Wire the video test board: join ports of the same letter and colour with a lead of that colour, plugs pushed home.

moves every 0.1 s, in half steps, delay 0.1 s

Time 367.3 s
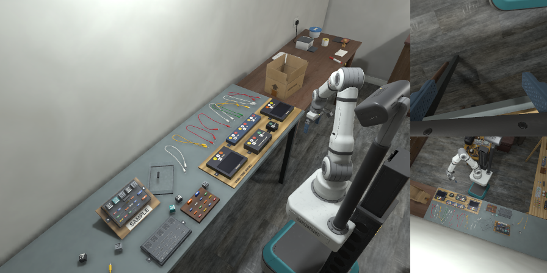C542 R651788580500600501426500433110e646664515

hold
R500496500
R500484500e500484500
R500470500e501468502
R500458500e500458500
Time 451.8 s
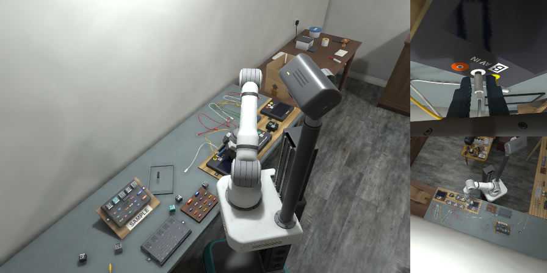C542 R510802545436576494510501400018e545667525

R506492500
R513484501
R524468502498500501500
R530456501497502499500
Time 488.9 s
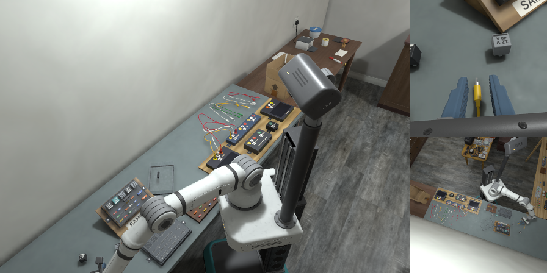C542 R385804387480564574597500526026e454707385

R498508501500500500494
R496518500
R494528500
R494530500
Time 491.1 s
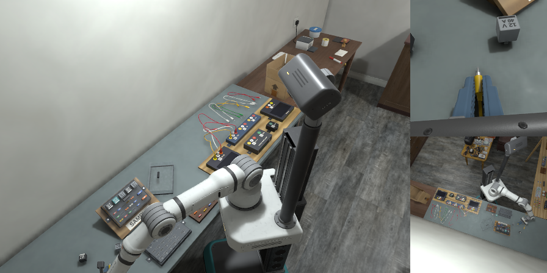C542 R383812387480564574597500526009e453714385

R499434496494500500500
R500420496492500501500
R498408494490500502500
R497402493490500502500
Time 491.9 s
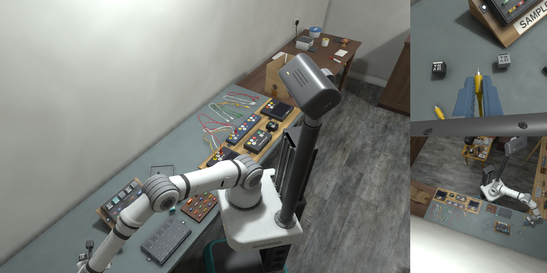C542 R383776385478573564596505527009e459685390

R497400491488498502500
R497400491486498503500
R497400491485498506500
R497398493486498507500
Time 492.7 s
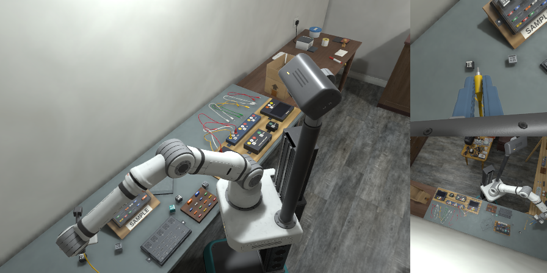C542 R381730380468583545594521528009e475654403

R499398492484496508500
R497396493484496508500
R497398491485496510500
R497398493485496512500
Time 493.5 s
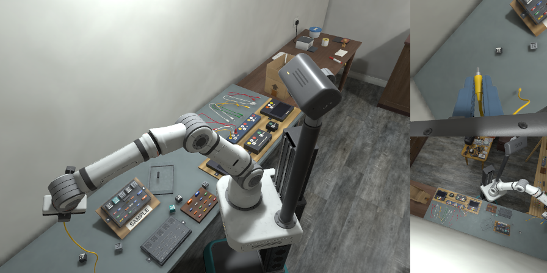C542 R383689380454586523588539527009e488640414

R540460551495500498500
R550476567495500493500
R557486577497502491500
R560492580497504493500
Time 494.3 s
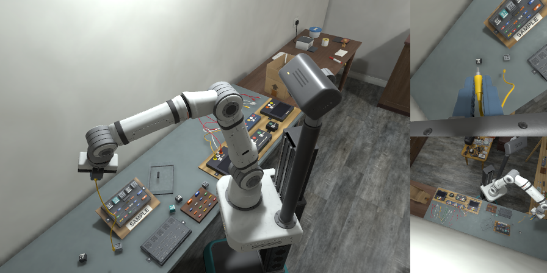C542 R406682411460590519591536520009e515626435

R562494581496510500500
R562494581495510498500
R560496582495510498500
R560496582495512498500
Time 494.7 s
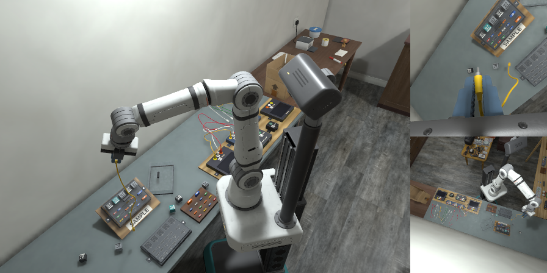C542 R418681426462591518592536514009e527624441

R563496583494514496500
R563494583495516493500
R563494583495520491500
R563496583495522491500
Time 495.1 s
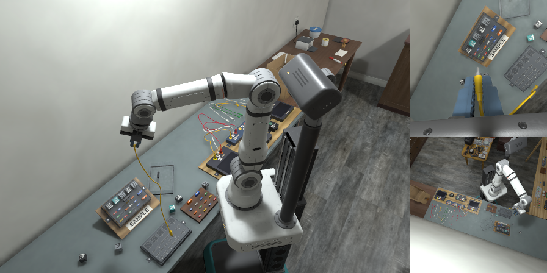C542 R431680444467593518594533502009e541624444

R561496584495522491500
R561496584497522491500
R555496580497522491500
R547496570495520493500
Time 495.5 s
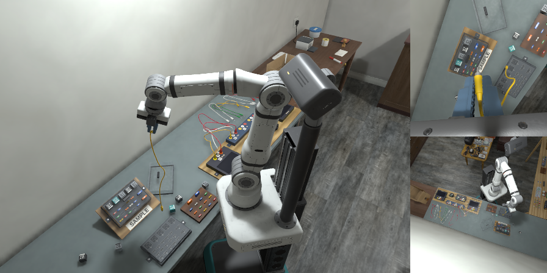C542 R446679464476595519595527483009e552625441

R534496551498514494500
R521498533499508496500
R510498515499504498500
hold
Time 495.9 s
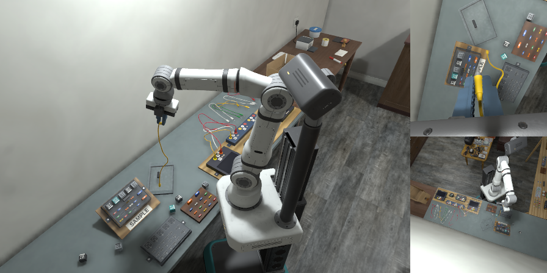C542 R452679472480596518594524475009e553626439

hold
hold
hold
hold
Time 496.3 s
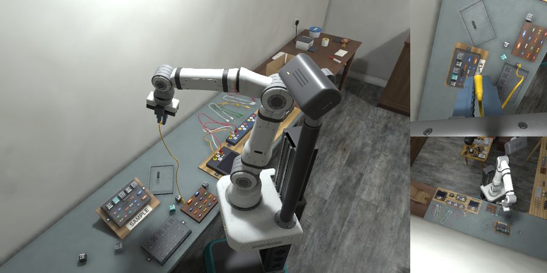C542 R452679472480596518594524475009e553626439

hold
hold
hold
hold
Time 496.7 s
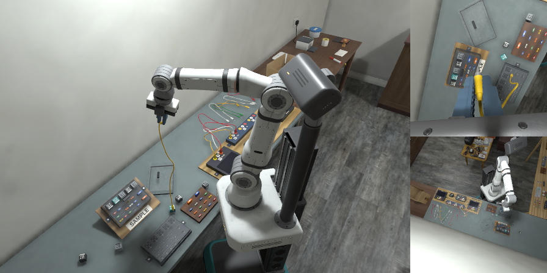C542 R452679472480596518594524476009e553626439

R502498512500504500500
R505498526501506502500
R510498550500512504500
R513496570500518506500
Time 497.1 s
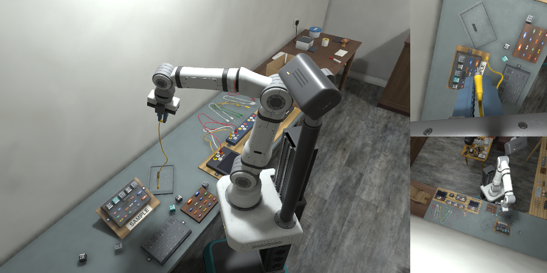C542 R453678478480596519592525471009e553626437

R509496588501520508500
R505498599502520510500
R501500604502522510500
R499500605502524510500
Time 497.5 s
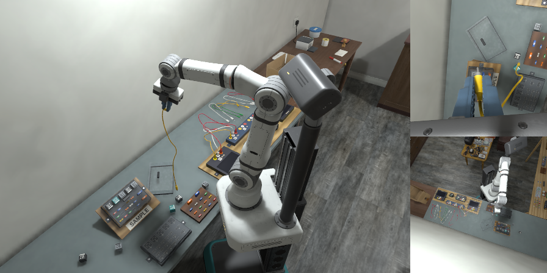C542 R454678495477595522586531459009e549625435

R499500605502522510500
R499498605502522510500
R499500605502520510500
R497500606499518509500
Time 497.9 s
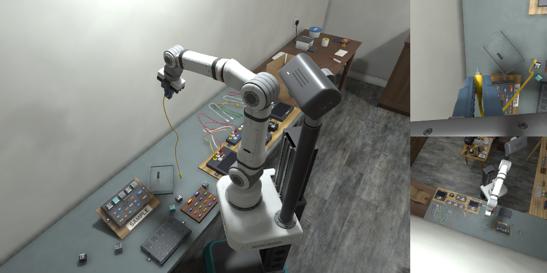C542 R454678521473593527574537444009e537624441

R497500606498516507500
R497500606500512506500
R498500603500510504500
R500500603497510503500
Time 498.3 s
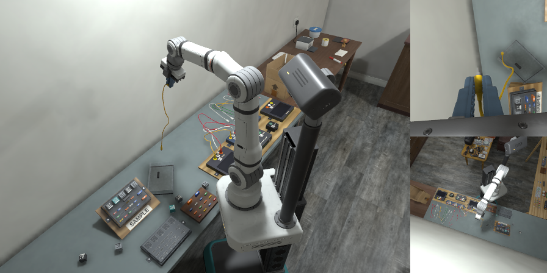C542 R454678543472592528567540437009e527625453

R502502602498510505500
R504502601500510504500
R509502599502510506500
R512502602505508507500
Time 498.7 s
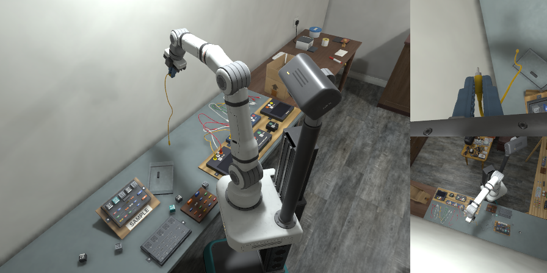C542 R455678563471591528561540432009e520627465

R517502603505508509500
R521504601507508508500
R523504600509506507500
R523504602509506507500
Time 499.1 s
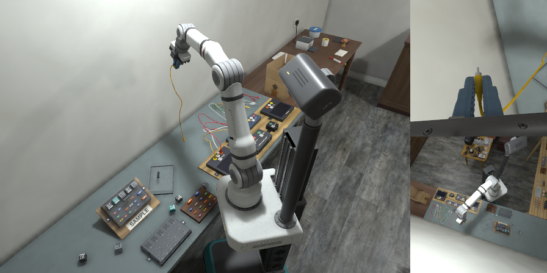C542 R459679585468589534555546431009e517632480

R523504602510506509500
R525506602510506509500
R528506598510504509500
R533506594509506507500
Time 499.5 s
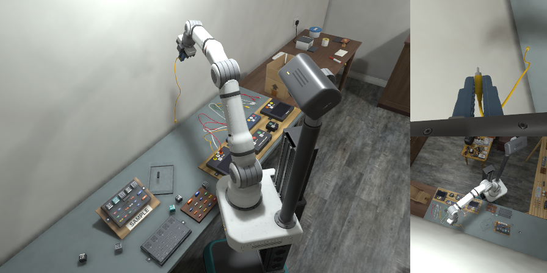C542 R465680610463583541549555432009e516642498

R542508589509506507500
R550512582511506507500
R563514577510508505500
R570516572508508505500
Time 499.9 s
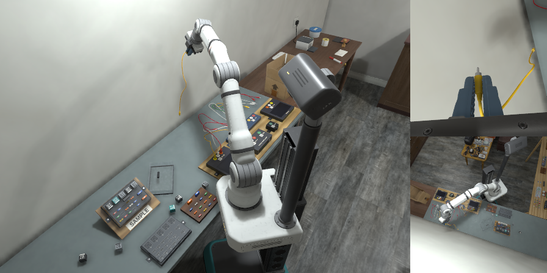C542 R476682628462579549543562434009e519651510

R573518569508506505500
R575518568510506505500
R575518568510508505500
R573520565508508504500
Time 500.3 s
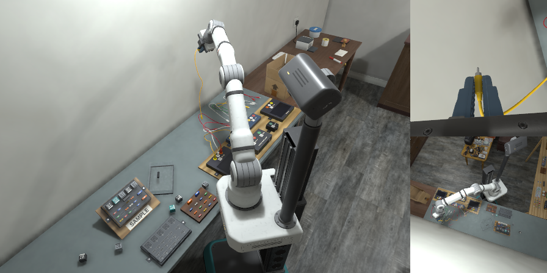C542 R490686641462574555538567436009e523657517

R570526555506506504500
R567534541501506504500
R558544519497506503500
R549556501491504503500
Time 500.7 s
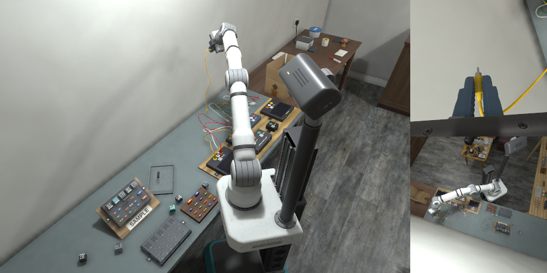C542 R505692652462572558533569436009e530667526

R543566478484502504500
R538576460480500503500
R533576445478500504500
R527574435476500505500
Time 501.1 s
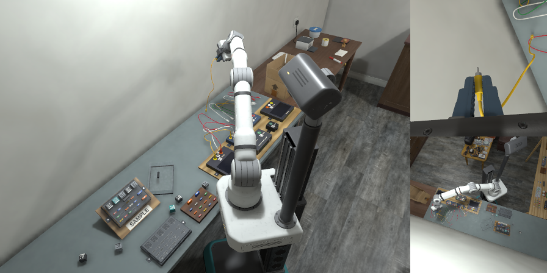C542 R515710644460578548530561426009e536663523

R524570427476500505500
R521566424476500505500
R520562422478502504500
R520562422479502506500
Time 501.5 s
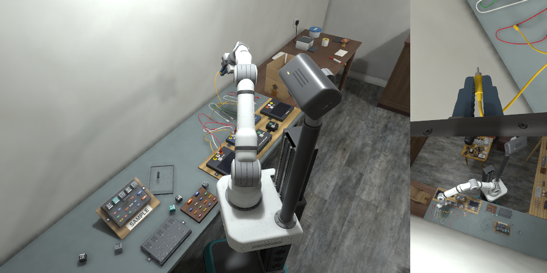C542 R519724628458583535527549417009e539656517

R519562420479502506500
R519564420479502506500
R521564420479502508500
R526562422479504508500
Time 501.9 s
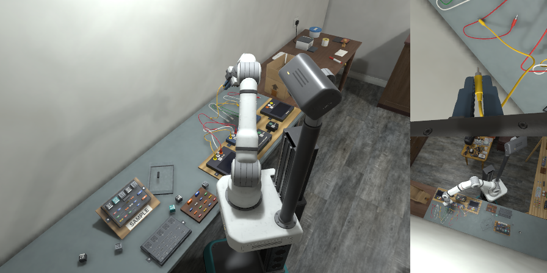C542 R524738611454585523523537410009e542652513

R533560424481506507500
R539560428482508509500
R547558431484510508500
R552556434484512508500
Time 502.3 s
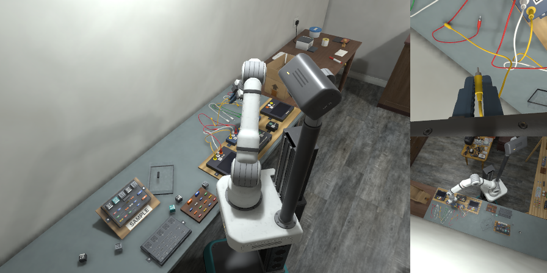C542 R532752595449585515515526405009e547651511

R555554435486514507500
R555556437486516507500
R555556437486516509500
R556556439486516509500
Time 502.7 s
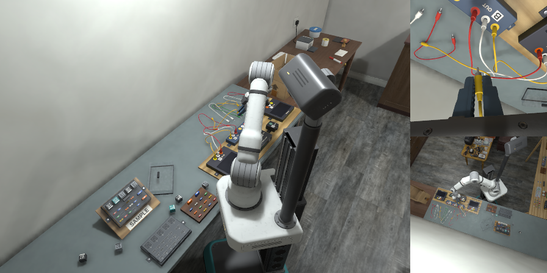C542 R544764581445583512503517401009e555652510

R553554442486516509500
R548554446488516509500
R540556453488514509500
R531558463490510508500
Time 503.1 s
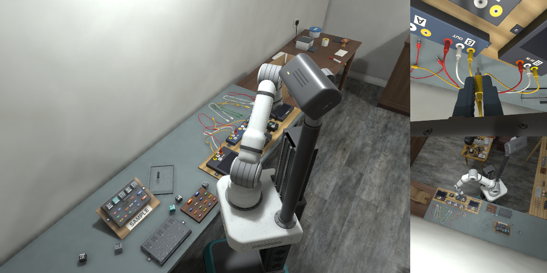C542 R555776570441580512490507401009e565657511

R521558477491508505500
R512556487493506505500
R506550493495502504500
R501542497497502503500
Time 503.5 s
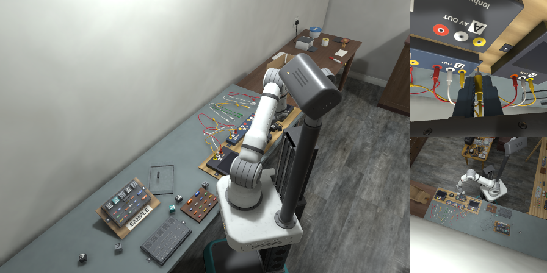C542 R558788566438577510486501401009e571665515

R500528500
R500516500498500501500
hold
hold
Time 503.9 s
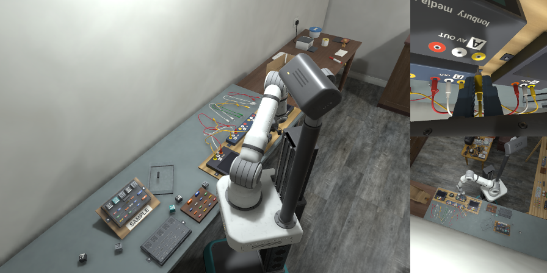C542 R558792566437577509485500401009e572668518

hold
R497500499
R499504498
R499508498
R499510498
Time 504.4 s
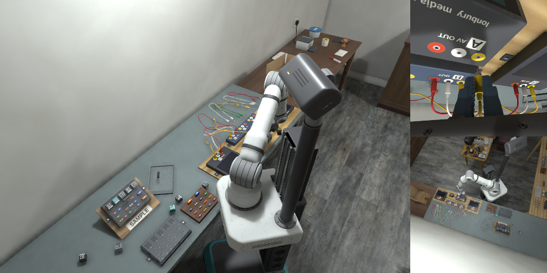C542 R558793566437577509485500401009e572668518

R499510498
R499508498
R500508500
R500510500
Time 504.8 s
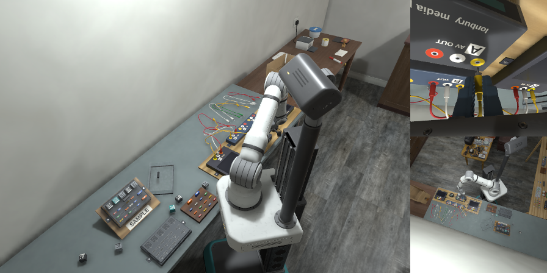C542 R558795565437577509486500401009e573670519

R500512500
R500512500
R500512500
R499516498
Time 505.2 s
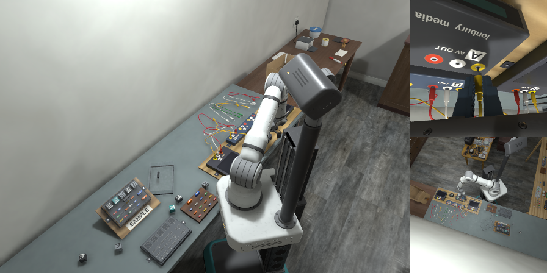C542 R558797565436577509486500401009e574672519

R497520499
R496520500
R496524500
R496528500499500498500
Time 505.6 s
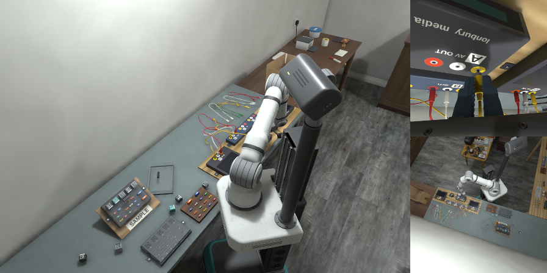C542 R558798565436576510486500401009e574673520

R496530500
hold
hold
hold
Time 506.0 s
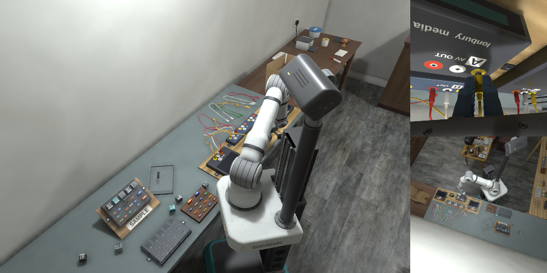C542 R558799565435575510486501401009e575674520

hold
R496512500
R497502499498500494510
R497498499499500496509
hold
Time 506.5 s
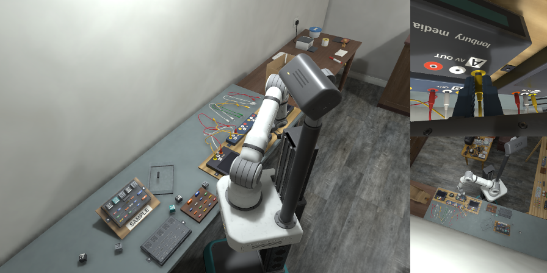C542 R558799565436576510486500401009e574673520

hold
R503498501
R508492499
R514482497
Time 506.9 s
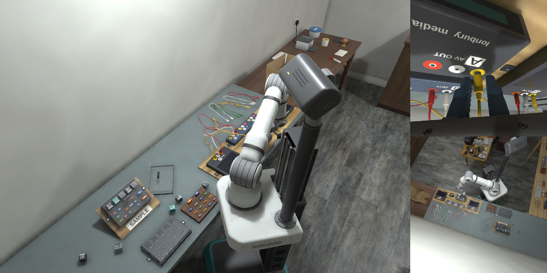C542 R558798565437577509486500401018e574672519

R525468497
R531454497501498497500
R525446504505492490500
R512444508507486485500
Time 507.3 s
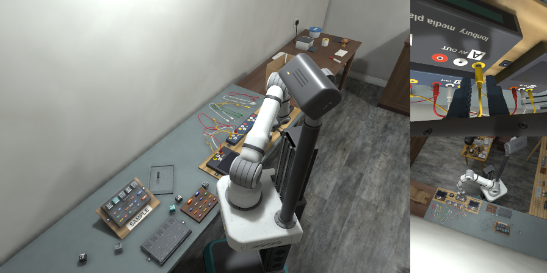C542 R564790565438578509487501401018e574666515

R499444513511480479500
R491446516514478474509
R486446520513478472500
R484444521514478474500
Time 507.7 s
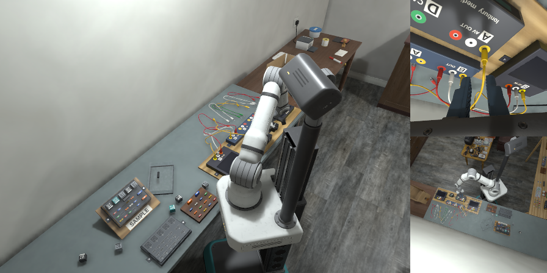C542 R563778568451587508502511401022e565655509

R484444521516478473500
R486442520517478472500
R485442523518478474500
R485444523516478475500
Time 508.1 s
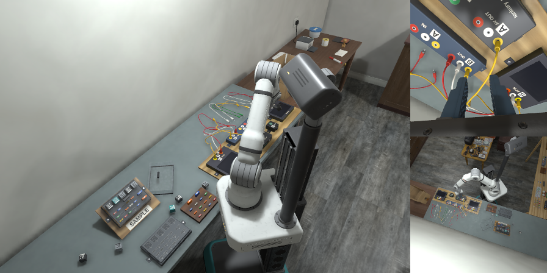C542 R561767572466593512519519404027e557647504

R480450527516478475500
R475458531517476477500
R468474540517474477500
R462486548515474477500
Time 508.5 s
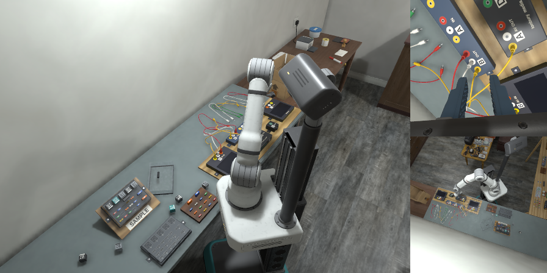C542 R555756579483596520542526413027e547641498

R458494552516474479500
R456498555516474479500
R454498555516472479500
R453500556516472481500
